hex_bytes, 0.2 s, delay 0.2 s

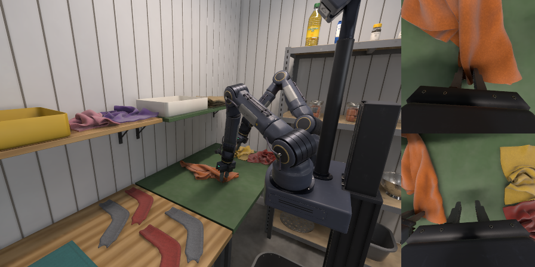R 241 453 1231, -28 94 19, 57 1 82, 33. L 141 568 1038, -9 98 15, 84 0 54, 23. Base. Camera 585, 0 27 96, 100 -1 0

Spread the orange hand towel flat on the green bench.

800800800800800800B417FE8008048017F9802D68800800800
